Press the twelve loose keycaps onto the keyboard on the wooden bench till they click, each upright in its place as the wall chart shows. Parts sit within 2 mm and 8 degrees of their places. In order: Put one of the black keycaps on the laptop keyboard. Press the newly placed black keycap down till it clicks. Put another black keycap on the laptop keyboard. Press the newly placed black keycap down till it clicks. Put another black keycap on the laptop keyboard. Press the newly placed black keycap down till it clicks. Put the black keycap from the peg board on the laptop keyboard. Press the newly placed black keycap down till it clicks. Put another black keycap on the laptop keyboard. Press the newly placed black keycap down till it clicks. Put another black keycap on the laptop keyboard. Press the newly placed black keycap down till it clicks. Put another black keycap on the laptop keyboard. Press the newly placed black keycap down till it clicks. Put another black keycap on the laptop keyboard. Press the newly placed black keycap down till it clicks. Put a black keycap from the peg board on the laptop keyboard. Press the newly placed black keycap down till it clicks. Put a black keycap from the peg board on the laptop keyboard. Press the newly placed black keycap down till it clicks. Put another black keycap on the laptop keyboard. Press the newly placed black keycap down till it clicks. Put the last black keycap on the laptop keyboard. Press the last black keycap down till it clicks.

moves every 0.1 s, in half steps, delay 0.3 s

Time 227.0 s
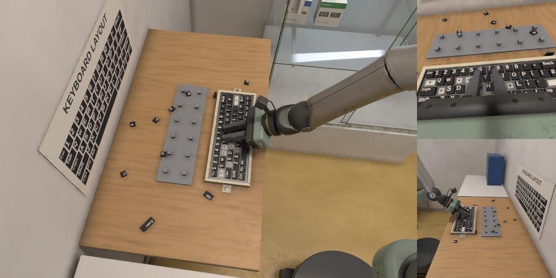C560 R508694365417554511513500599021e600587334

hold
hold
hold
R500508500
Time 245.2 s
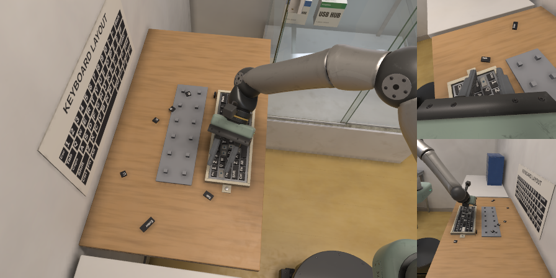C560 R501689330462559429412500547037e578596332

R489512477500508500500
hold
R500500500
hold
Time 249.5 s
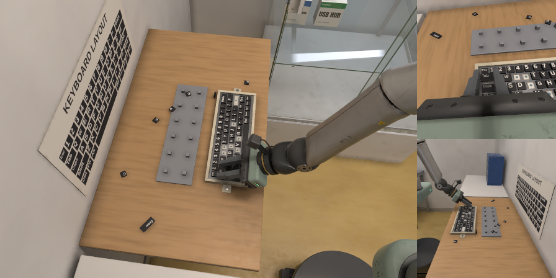C560 R504692335421560510513500599024e590576320

R499512501
R500506500500500500510
R501502499500500500506
hold
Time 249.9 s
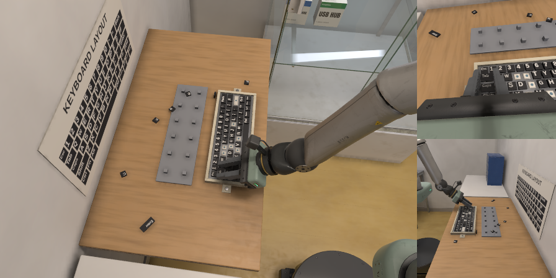C560 R504694335421560510513500599024e589577321

R500500500
hold
hold
R501496501
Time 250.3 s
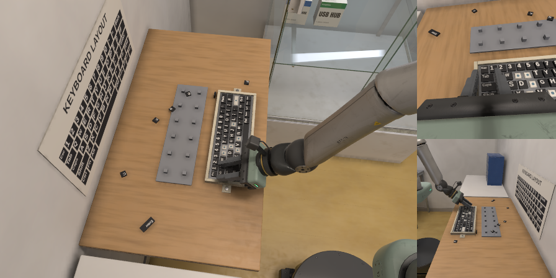C560 R504694335421560510513500599030e589577321

R501492501500500500470
R500494500
R499498499
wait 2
R500508500
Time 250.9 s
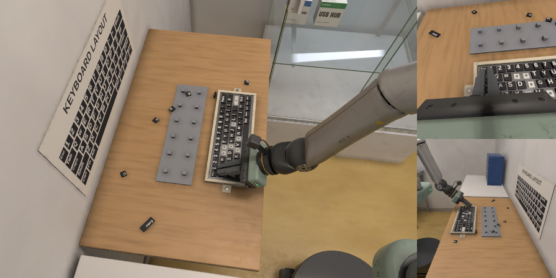C560 R504693335421560510513500599000e590577321

R501516499e498514513
R503524500
R506534500
R503536500
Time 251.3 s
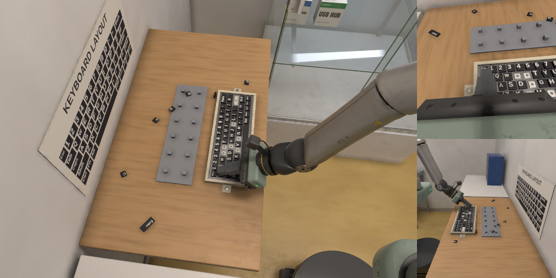C560 R504694335421560510513500599000e589578322

hold
hold
R506512497
R502492496496498490510
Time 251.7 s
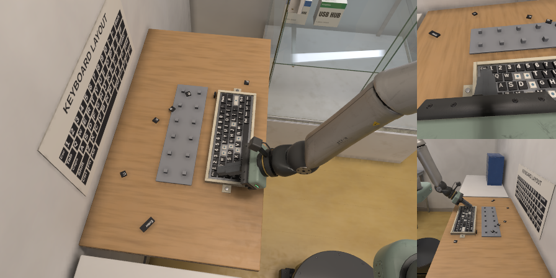C560 R504694335418557511513499599000e589579323

R483478488499492496500
R467468477501482499515
R453476465500472497500
R443486458499466499509e515528538
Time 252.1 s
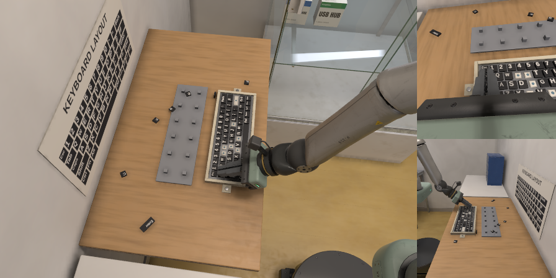C560 R503692334420559508510500600010e591577322

R440492455499464501500e516548557
R440494455500464503500e516562563
R441496459500466503500e499556548
R446498464500470503500e464530512
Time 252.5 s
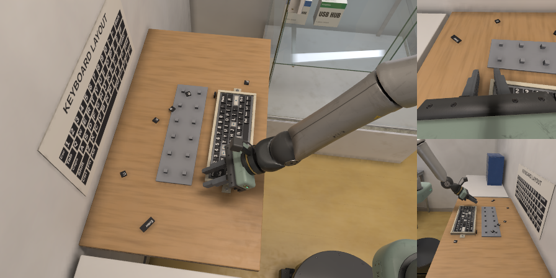C560 R491689325421560488486500599027e593582328

R446500458500468503500e434506477
R444504454499464501500e417504463
R442506454500464500500e417512463
R440508455500464500500
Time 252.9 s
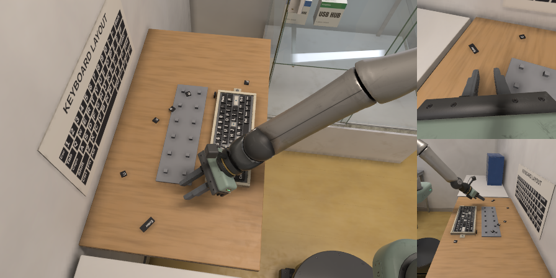C560 R478688316425558469462500592027e586590332

R441512456500466500500
R443516458499468501500
R454516464499472501500
R467514474500478500500
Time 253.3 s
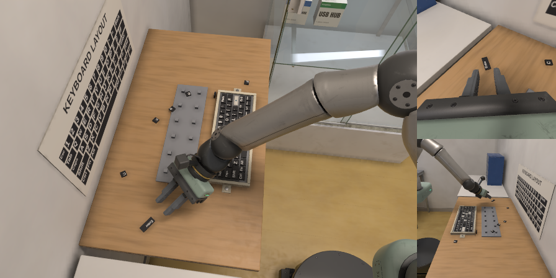C560 R465690306436558450438500579027e568595324

R479508484500488500500
hold
hold
hold
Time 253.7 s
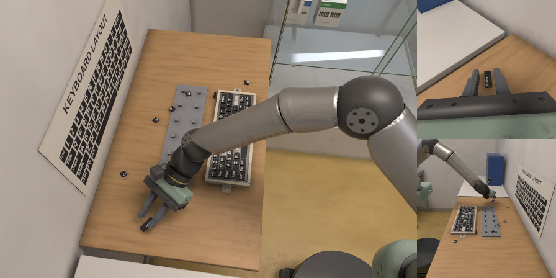C560 R457693300446558439426501567027e558602321

R500502500
R500510500501498501500
R499520499
R499522499
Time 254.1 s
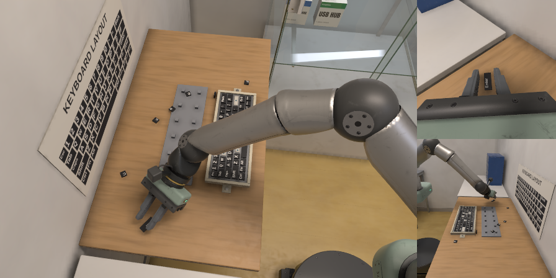C560 R457693300445558439426500567027e558602321

R500516500
R501510501
R500508500
hold
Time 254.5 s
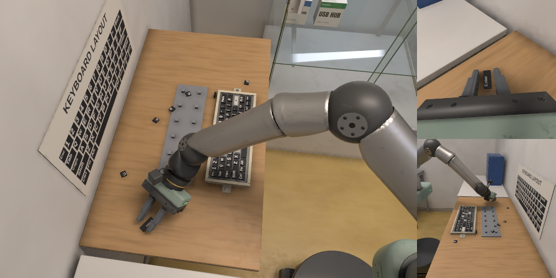C560 R457697300446558439425500566027e557605322

hold
R500500500500500500473
hold
hold
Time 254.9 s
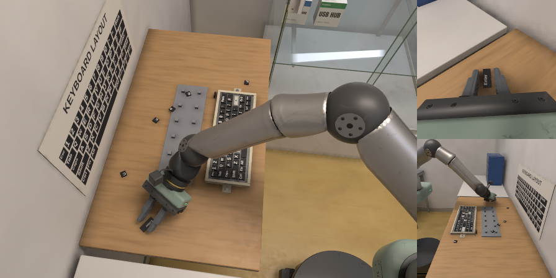C560 R457698300446558439425500566027e557606322

hold
R500498500
R500488500
R503476503500502500500
R510474513500510500500
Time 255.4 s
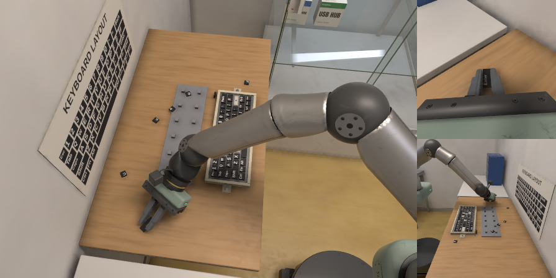C560 R457698300446558439425500566015e557606322

R514476526500518500500
R522482537500528500500
R527488546500534500500
R529492550499536501500
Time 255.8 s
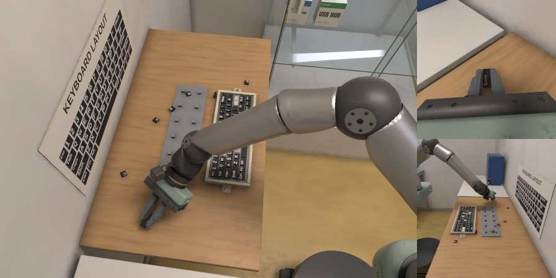C560 R458693303441558443430500572015e561600322

R529494550499536501500
R529494550500536500500
R529494547500536500500
R525496540500530500500e568524554
